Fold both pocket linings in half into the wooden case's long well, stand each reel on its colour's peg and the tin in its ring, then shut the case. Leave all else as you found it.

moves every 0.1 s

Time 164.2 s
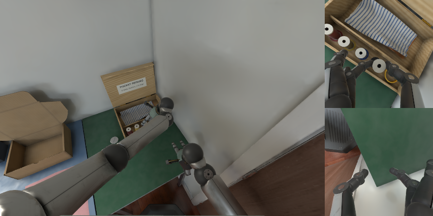C548 R530679314497598521476479595050t500465645i523603629m500533646r477602629e576636224 L488676385464587535555489583023t500521644i523422645m500480646r477422645e461615293 E500549

L499501499
hold
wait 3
L498499499
hold
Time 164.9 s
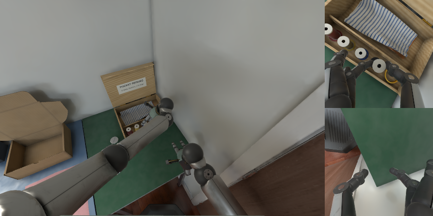C548 R530679314497598521476479595050t500465645i523603629m500533646r477602629e576636224 L487676385464587535555489583023t500521644i523422645m500480646r477422645e461615293 E500549

hold
hold
L499499498
L497499497
L496500498
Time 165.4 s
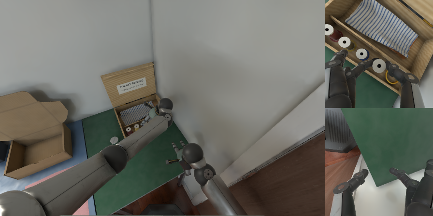C548 R530679314497598521476479595050t500465645i523603629m500533646r477602629e576636224 L486676384464587535555489583023t500521644i523422645m500480646r477422645e460615293 E500549

L497502499
L499503499
L500503499
L500504499
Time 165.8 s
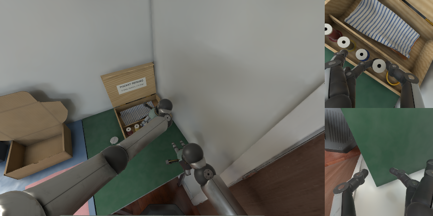C548 R530679314497598521476479595050t500465645i523603629m500533646r477602629e576636224 L486678384464587535555489583023t500521644i523422645m500480646r477422645e461616292 E500549

L499504499
L499504499
L499504499
L499504499
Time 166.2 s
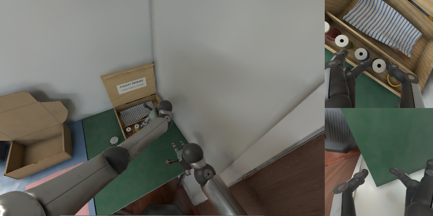C548 R530679314497598521476479595050t500465645i523603629m500533646r477602629e576636224 L486680384464587535555489583023t500521644i523422645m500480646r477422645e462616292 E500549

L499504499
L499504499
L499504498
L500504499
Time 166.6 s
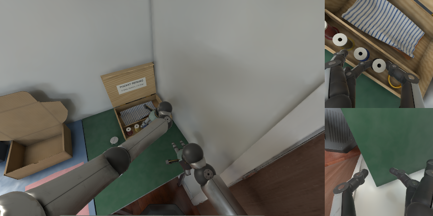C548 R530679314497598521476479595050t500465645i523603629m500533646r477602629e576636224 L486683384464587535555489583023t500521644i523422645m500480646r477422645e462616291 E500549

L499504499
L499504499
L499505498
L499504499
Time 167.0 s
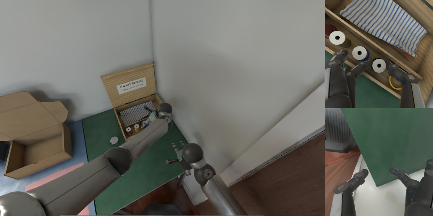C548 R530679314497598521476479595050t500465645i523603629m500533646r477602629e576636224 L486685384464587535555489583023t500521644i523422645m500480646r477422645e464616291 E500549

L499501499
hold
Lm500519492
hold
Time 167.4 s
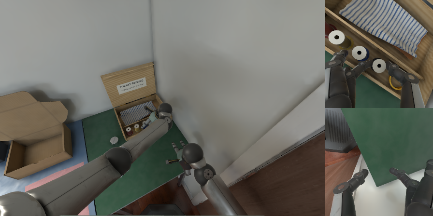C548 R530679314497598521476479595050t500465645i523603629m500533646r477602629e576636224 L486685384464587535555489583023t500521644i523422645m500481646r477422645e464616291 E500549

Lt500494499m500510497
L499498499t500499500m500500501
L499497499t500501500m500499500
L499495499m500499500
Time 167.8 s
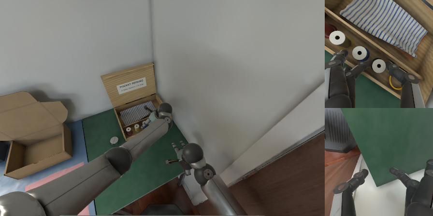C548 R530679314497598521476479595050t500465645i523603629m500533646r477602629e575636224 L486684384464587535555489583026t500523645i523422645m500479647r477422645e464616291 E500549

L499492499t500501499
L499486499t500501500m500499500
L498480498t500505500i500498499m500495500r500498499
L496474497500501500500t500509500i500488494m500491500r500487493
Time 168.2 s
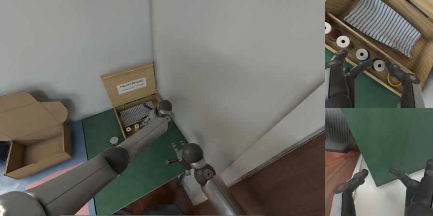C548 R530679314497598521476479595050t500465645i523603629m500533646r477602629e575636224 L486678384465587535555489583031t500525644i523421644m500476647r477421645e461616292 E500549

L490473494500505501500t500512500i500483491m500488500r500486492
L483475488500509502500t500513500i500484490m500488500r500486492
L475480483499513503500t500513500i500488491m500488500r500487491
L471484480498516504500i500492493m500491500r500490492
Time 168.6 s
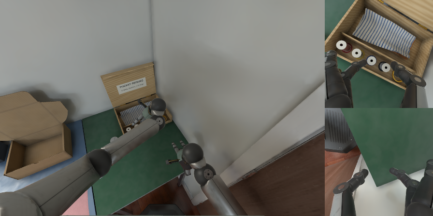C548 R530679314497598521476479595050t500465645i523603629m500533646r477602629e575636224 L478668379468586540568491573059t500539645i523403634m500462647r477403634e446619291 E500549

L469488479498517505500i500493495m500494500
L470491480498517505500t500504500r500496496
L470495480499517504500r500497498
L469498479499517504500
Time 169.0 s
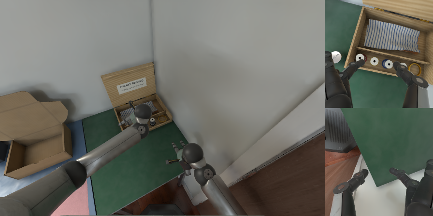C548 R530679314497598521476479595050t500465645i523603629m500533646r477602629e576636224 L465665371473585546585498553067t500543645i523398629m500459647r477400632e426623282 E500549

L469499479499516504500r500496496
L470499480499516504500
L470500480498517504500r500498498
L469500480499517504500
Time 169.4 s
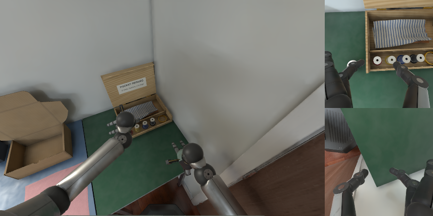C548 R530679314497598521476479595050t500465645i523603629m500533646r477602629e576636224 L452665363481585550595504530068t500544645i523398629m500458647r477398629e416629265 E500549

L470499481499516504500
L470499481499517505500e513514449
L472501482500516505500e524513452
L473506483500514504500e537511459
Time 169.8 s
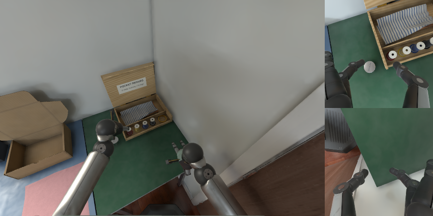C548 R530679314498598521476479595050t500465645i523603629m500533646r477602629e576636224 L439666355489584552599510505068t500544645i523398629m500458647r477397629e423636242 E500549

L478513486500511503500
L483521490500508503500
L487527492499506502500
L489527494500505502500
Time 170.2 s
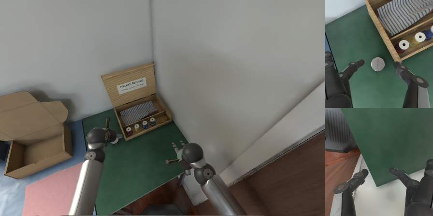C548 R530679314497598521476479595050t500465645i523603629m500533646r477602629e576636224 L432676351493585553599513492068t500544645i523398629m500458647r477397629e438638231 E500549

L492524494500504501500
L495516495500503501500
L497509497
L499503499500501500500
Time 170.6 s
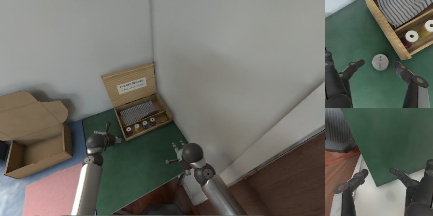C548 R530679314498598521476479595050t500465645i523603629m500533646r477602629e576636224 L430682350494585553598515488068t500544645i523398629m500458647r477397629e441638229 E500549

L500500499
hold
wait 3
L501499500
hold
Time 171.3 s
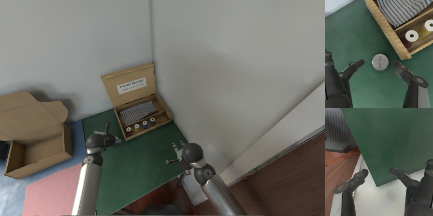C548 R530679314498598521476479595050t500465645i523603629m500533646r477602629e576636224 L430682350494585553598514488068t500544645i523398629m500458647r477397629e442638229 E500549

hold
hold
L500502500t500496500m500503500
L500506501t500493500m500507500
L500511502t500490500m500510500
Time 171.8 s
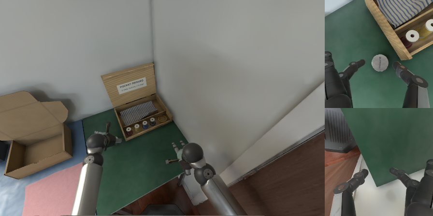C548 R530679314498598521476479595050t500465645i523603629m500533646r477602629e576636224 L430684350494585553598514488063t500541645i523398629m500461647r477397629e442638230 E500549

L500515501t500496500m500503500
L500514500t500491499i500502502m500512498r500502502
L500512500t500499500i500499500m500501500r500500501
L500507499t500497500m500504500
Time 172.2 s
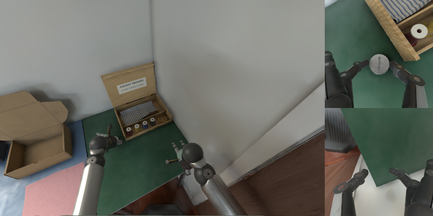C548 R530679314498598521476479595050t500465645i523603629m500533646r477602629e576636224 L430690351494585553598514488046t500534644i523398630m500470646r477398629e442638230 E500549

L500503499t500496500m500506499
L500501499t500484497i500502502m500525493r500503502
Lt500473492i500505504m500539484r500505504
Lt500473491i500508506m500538483r500507506
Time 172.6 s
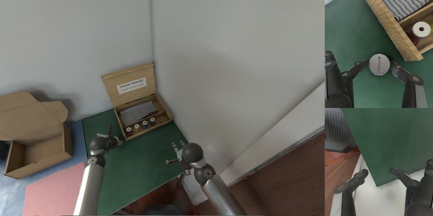C548 R530679314498598521476479595050t500465645i523603629m500533646r477602629e576636224 L430691351494585553598514488042t500532645i523400632m500473646r477403634e442638230 E500549

Lt500476493i500507506m500533487r500506504
L501498499t500481495i500506505m500526491r500504503
L501495499t500485497i500507504m500522494r500503502
L500487500t500487497m500518495r500505503
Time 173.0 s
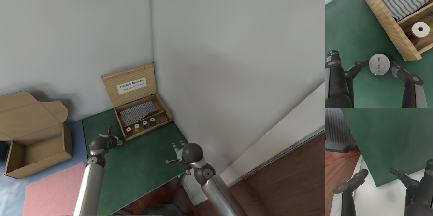C548 R530679314498598521476479595050t500465645i523603629m500533646r477602629e576636224 L430691351494585553598514488042t500532645i523408638m500472646r477409638e442638230 E500549

L500478500t500489498i500503502m500516496r500503502
L500469499t500490498m500514497r500503502
L502462500t500491498m500513497r500504502
L508465504t500492498m500512497r500502501
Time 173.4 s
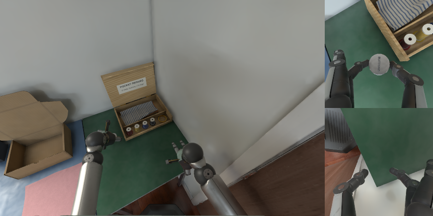C548 R530679314498598521476479595050t500465645i523603629m500533646r477602629e576636224 L430678351494585553598514488043t500532645i523414642m500472646r477413641e443638231 E500549

L516472509500502500500m500511497r500502501
L526481514500503500500t500492499r500503501
L534490519500503500500
L540495523500504500500m500512497r500503501
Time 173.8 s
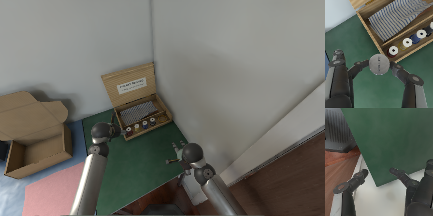C548 R530679314498598521476479595050t500465645i523603629m500533646r477602629e576636224 L441670357496585553598514485043t500532645i523413642m500472646r477418643e437638238 E500549

L543497525500504500500t500491498r500504502
L546498526500505500500r500504502e494496535
L546499526500505500500t500492498m500511497e501495535
L548499527500505500500m500511498
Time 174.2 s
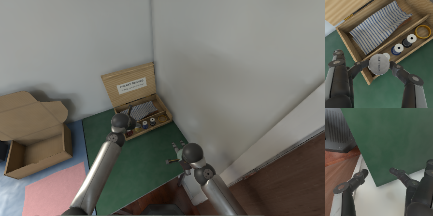C548 R530679314498598521476479595050t500465645i523603629m500533646r477602629e576636224 L461669369499585553596515478043t500532645i523413642m500472646r477421645e435636253 E500549

L548499526500505499500
L549499527501505499500
L548499527501505500500t500493499
L547499526500504500500
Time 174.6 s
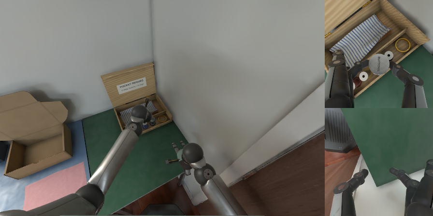C548 R530679314498598521476479595050t500465645i523603629m500533646r477602629e576636224 L482669381503585553595515471043t500532645i523413642m500471647r477422645e443632268 E500549

L546499526500504499500m500510498
L541503523501504499500
L533509518501504500500t500494499i500497498m500509498r500499499
L520517511r500498499
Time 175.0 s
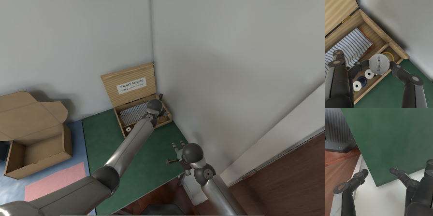C548 R530679314497598521476479595050t500465645i523603629m500533646r477602629e576636224 L500672391506585553593515466043t500532645i523413641m500471647r477422645e455626279 E500549

L510523505500501500500i500496497m500508498r500496498
L503522501i500496497r500496498
L500517500
L499508499m500509498r500498499
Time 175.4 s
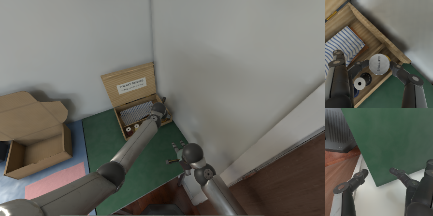C548 R530679314497598521476479595050t500465645i523603629m500533646r477602629e576636224 L503681392506585553593515465044t500532645i523413641m500471647r477418643e458624281 E500549

L500503499
L500501499m500510498r500501500
Li500497498
Lr500502501
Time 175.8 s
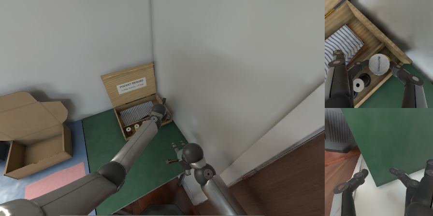C548 R530679314497598521476479595050t500465645i523603629m500533646r477602629e576636224 L503682392506585553593515465044t500532645i523412641m500471647r477419643e459624281 E500549

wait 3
L500499499i500497498m500509498r500499500
L502499500
L503499500
L503499500
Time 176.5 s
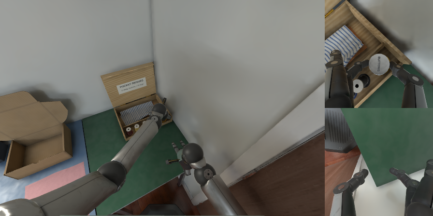C548 R530679314497598521476479595050t500465645i523603629m500533646r477602629e576636224 L504682393506585553593515465044t500532645i523410639m500471647r477418644e459624282 E500549

L501501499
L500502499
L499503499
L499504499
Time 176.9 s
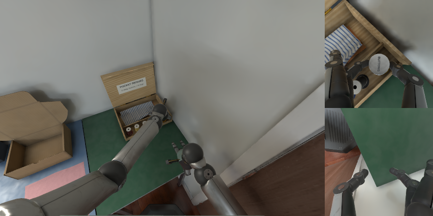C548 R530679314497598521476479595050t500465645i523603629m500533646r477602629e576636224 L504684393506585553593515465044t500532645i523409639m500471647r477418644e460624282 E500549

L499504499e498499502
L500504499e498499503
L499504499
L499505499
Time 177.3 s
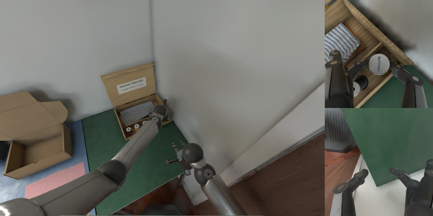C548 R530679314497598521476479595050t500465645i523603629m500533646r477602629e576636224 L504686393506585553592515465044t500532645i523409639m500471647r477417643e459623282 E500549

L499505499
L500505499500500499500
hold
hold
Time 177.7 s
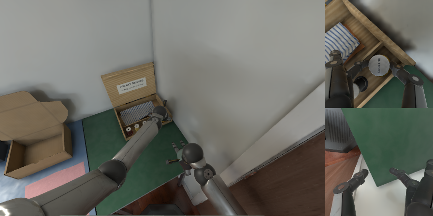C548 R530679314497598521476479595050t500465645i523603629m500533646r477602629e576636224 L504687393506585553592515464043t500532645i523409639m500472647r477414641e459623283 E500549

hold
Lt500497499m500504499r500502501
L499501498t500499500m500500501r500501500
L499499498t500501500m500499500r500501500
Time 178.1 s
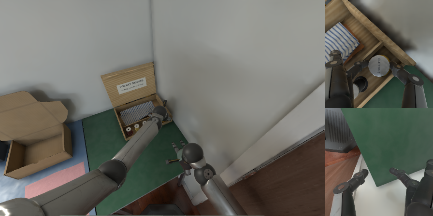C548 R530679314497598521476479595050t500465645i523603629m500533646r477602629e575636224 L504687393506585553592515464044t500533645i523409639m500471647r477413641e459623283 E500549

L499497498t500501500r500501501
L499492498t500502500m500499500
L499486498m500498500
L498479498501500500500t500502500m500498500
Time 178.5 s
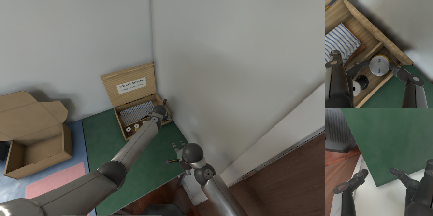C548 R530679314497598521476479595050t500465645i523603629m500533646r477602629e576636224 L504684393507585553592515465047t500534645i523409639m500470647r477414641e459624282 E500549

L495474498502501502500t500501500i500496497m500497500r500495497
L489471496504504505500i500494496r500489493
L481472493505506508500i500492493r500489492
L474472491507507511500i500492494r500491493
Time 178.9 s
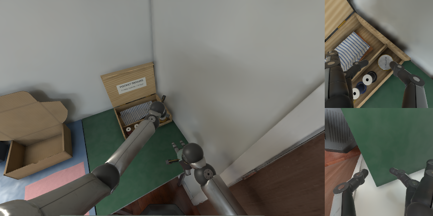C548 R530679314497598521476479595050t500465645i523603629m500533646r477602629e575636224 L499673391504582557589523461050t500535645i523405636m500467647r477405636e452626280 E500549

L472472490509509513500i500493494r500493494
L471474490509510513500e454500497
L470474492509509513500
L471473497509509513500r500498498
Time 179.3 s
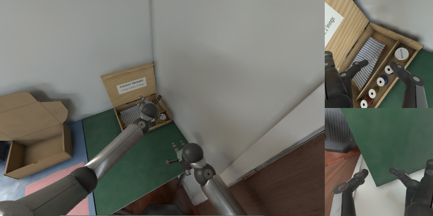C548 R530679314497598521476479595050t500465645i523603629m500533646r477602629e576636224 L486661388497573568577545454050t500535645i523399630m500467647r477399630e432627279 E500549

L472473502509510513500i500499499
L471473506510510513500
L472473508510509513500
L472473509509509513500
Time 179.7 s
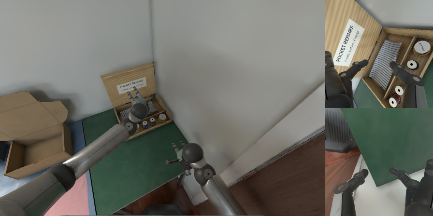C548 R530679314497598521476479595050t500465645i523603629m500533646r477602629e576636224 L474649391494562579559566453050t500535645i523398629m500467647r477398629e416621280 E500549

L472473509509509513500
L471473509509509512500
L472474509509509512500e468482499
L472474509510509513500
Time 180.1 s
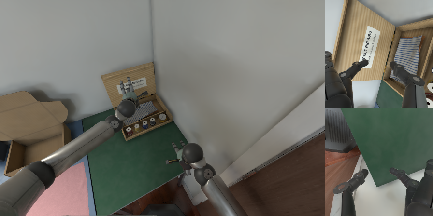C548 R530679314498598521476479595050t500465645i523603629m500533646r477602629e576636224 L461637396495549587538581456050t500535645i523398629m500467647r477398629e402614280 E500549

L471473509510510513500
L472473509509510513500
L472472509509509513500
L473475508509509512500
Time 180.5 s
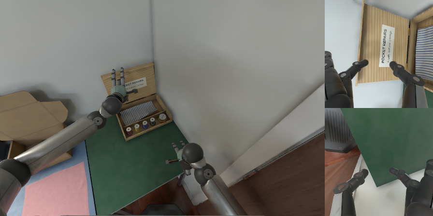C548 R530679314498598521476479595050t500465645i523603629m500533646r477602629e576636224 L449625401500536593515592465050t500535645i523398629m500467647r477398629e390605278 E500549

L474476508509508511500
L481482506507506509500
L489488503504504506500
L495493501502502503500
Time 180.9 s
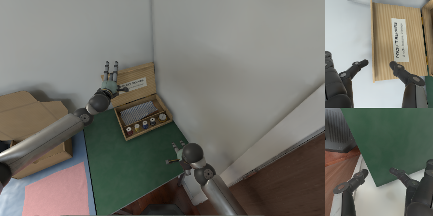C548 R530679314498598521476479595050t500465645i523603629m500533646r477602629e576636224 L440618404505526596499596474050t500535645i523398629m500467647r477398629e383599276 E500549

hold
hold
hold
hold
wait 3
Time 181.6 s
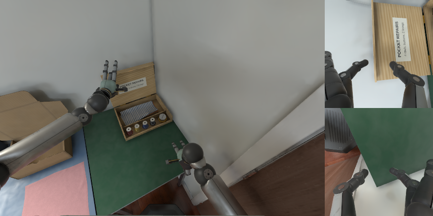C548 R530679314498598521476479595050t500465645i523603629m500533646r477602629e576636224 L440617404505526597499597474050t500535645i523398629m500467647r477398629e382599276 E500549

L505503497499499498500t500503500m500496500e502500503
L509508495497497496500t500504500
L516514493495495493500
L521519492493493490500
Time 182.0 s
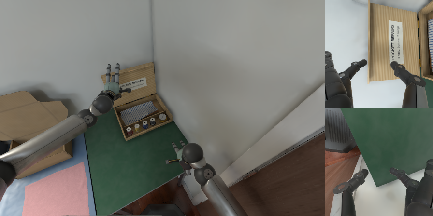C548 R530679314498598521476479595050t500465645i523603629m500533646r477602629e576636224 L445622402502531595508595469057t500538645i523398629m500464647r477398629e385601277 E500549

L524523491491491488500
L524524490491491487500
L525525489491491487500
L525524489491491488500
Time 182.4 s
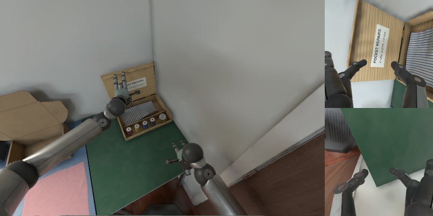C548 R530679314498598521476479595050t500465645i523603629m500533646r477602629e576636224 L455633398497544590531586459057t500538645i523398629m500464647r477398629e395610278 E500549

L525524490491491488500
L525525490490491487500e528516503
L524524490490491487500e528515502
L524524490491491488500e530517500
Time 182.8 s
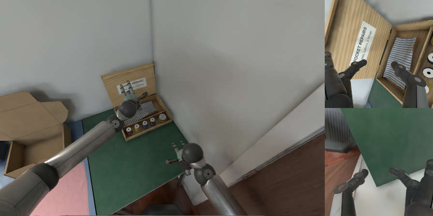C548 R530679314498598521476479595050t500465645i523603629m500533646r477602629e576636224 L465645393495558582552571453057t500538645i523398629m500464647r477398629e406617279 E500549

L525525490491491488500
L525524491491491488500
L527523493491491488500
L529523496491491487500
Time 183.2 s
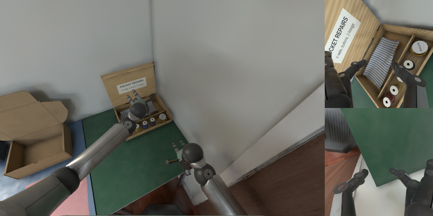C548 R530679314498598521476479595050t500465645i523603629m500533646r477602629e576636224 L477656390496569572570553453057t500538645i523398629m500464647r477398629e421624278 E500549

L533523500491491487500
L535521503491491488500
L537521504491490487500
L536521504491491488500
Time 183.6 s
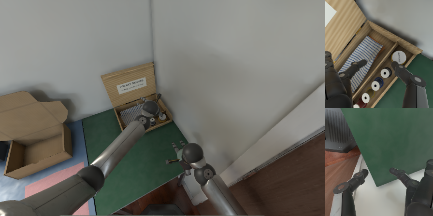C548 R530679314498598521476479595050t500465645i523603629m500533646r477602629e576636224 L492667391501579561585531458057t500538645i523398629m500464647r477398629e440627279 E500549

L533521504492492489500
L529521503493493490500
L520521501495495492500
L512520500497497495500
